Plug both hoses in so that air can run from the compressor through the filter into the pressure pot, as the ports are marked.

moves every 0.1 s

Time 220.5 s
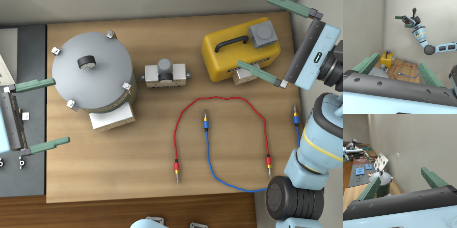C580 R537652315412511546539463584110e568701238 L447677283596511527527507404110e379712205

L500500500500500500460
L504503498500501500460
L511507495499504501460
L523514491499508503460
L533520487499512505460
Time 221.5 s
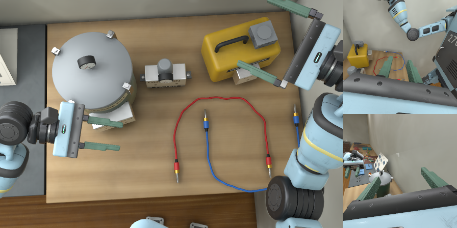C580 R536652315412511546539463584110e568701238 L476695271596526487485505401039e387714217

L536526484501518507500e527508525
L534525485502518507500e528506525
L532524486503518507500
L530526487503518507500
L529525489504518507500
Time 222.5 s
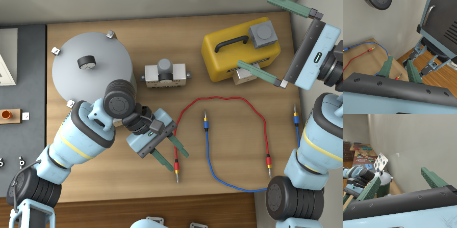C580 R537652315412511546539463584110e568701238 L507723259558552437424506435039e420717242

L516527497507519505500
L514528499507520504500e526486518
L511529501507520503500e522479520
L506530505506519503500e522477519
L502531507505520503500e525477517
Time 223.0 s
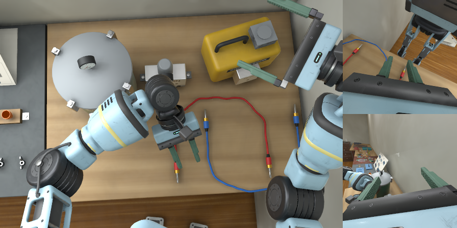C580 R537652315412511546539463584110e568701238 L512737259531563428406506465039e435709252

L499533510505520503500e528479515
L495534513505520503500e533485510
L492536514504520503500
L490537514503519503500
L491533510503514503500
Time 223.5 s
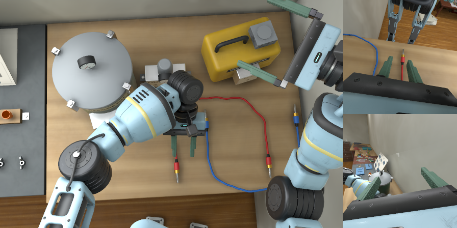C580 R537652315412511546539463584110e568701238 L509758266497569427400501505039e454702255

L494525504502509502500
L497516500501505501500
hold
hold
L500500499
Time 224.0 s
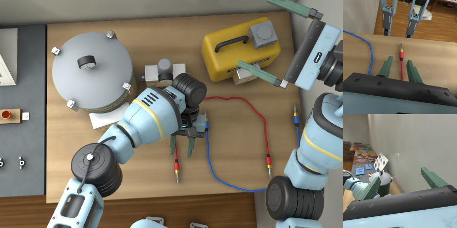C580 R537652315412511546539463584110e568701238 L507764266492570429401500512039e460702254

L498504493
L496509486
L494515481
L494518480
L495517485
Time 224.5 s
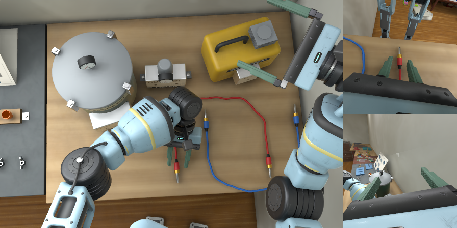C580 R536652315412511545539463584110e568701238 L505771258492570429401500512039e453708252

L498514491
L500509495
L500506498
hold
hold
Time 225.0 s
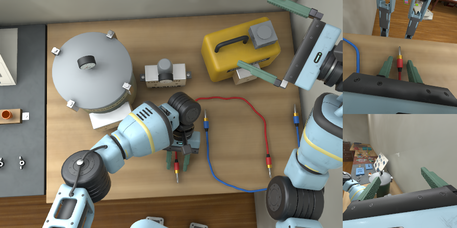C580 R537652315412511546539463584110e568701238 L505774256492569429401500511039e452710250

L500500500
L500500500500499500461
hold
L500500500500500500500
hold
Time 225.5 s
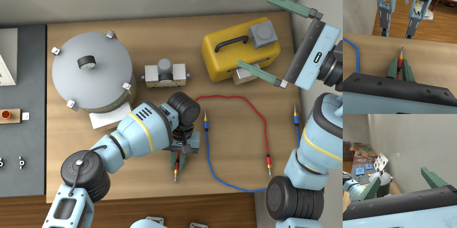C580 R537652315412511546539463584110e568701238 L505774256492570429401500511014e452711250

hold
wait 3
L499494501500502500500
L499488503501505499500
L497487506501510499500
L496490508501514499500e512487507
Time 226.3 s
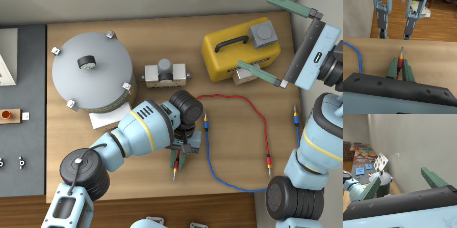C580 R537652315412511546539463584110e568701238 L504771257489570430401501516014e452709252

L496494509501518499500e516483508
L495496510501520498500e517484507
L494498511501521498500e518488503
L494498513501522498500
L494499513501523498500
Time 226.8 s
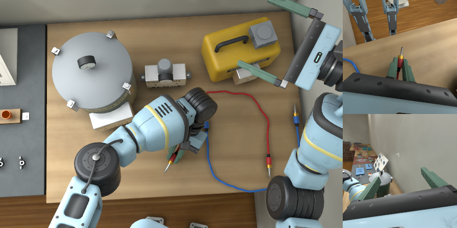C580 R536652315412511546539463584110e568701238 L501768263465572440416504554014e462701254

L494500512501524498500e515489502
L494500512500524498500e513488502
L495500513500524498500e510491501
L495501512500524498500
L495500512499525498500
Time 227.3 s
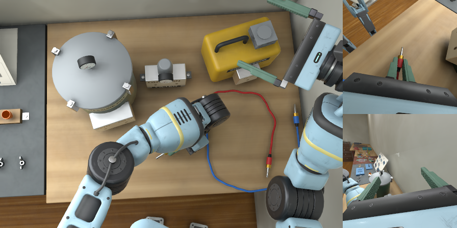C580 R537652315412511546539463584110e568701238 L498769270445574461448506585014e468697255

L495499512499525498500
L496499511499524498500
L496499511499524499500
L496499511499524499500
L496499512499524499500
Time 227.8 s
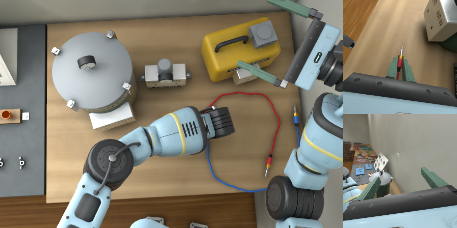C580 R537652315412511546539463584110e568701238 L495768276435575488492509599014e467694256

L496499512498524499500e494489506
L497499511498524500500
L497498511499524500500
L497498510499525500500
L497497511499524500500
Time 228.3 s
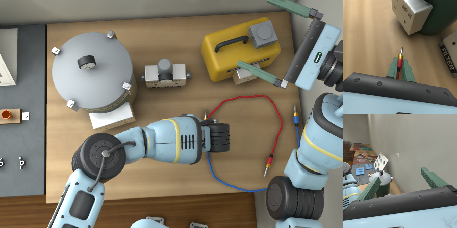C580 R537652315412511546539463584110e568701238 L493767283436576516538512592014e462688259

L497498511499524501500
L497498511499524502500
L498497510500524502500
L498497511500522501500
L498498510500521501500
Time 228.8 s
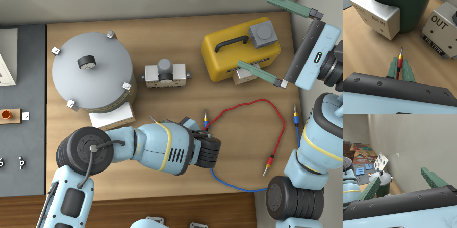C580 R537652315412511546539463584110e568701238 L492766288448574541573515566014e456683262

L497497510501520501500
L498497510501519502500
L498497510501518502500
L499498508501517501500
L498497508501515501500
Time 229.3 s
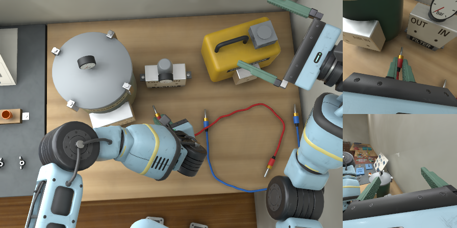C580 R537652315412511546539463584110e568701238 L491765294463572558592516537014e450677264

L498498508502514501500e486497502
L499498509502514501500e482502501
L499498508501512501500e484501500
L499497509502511500500e485500500
L499498509502510500500e486499500
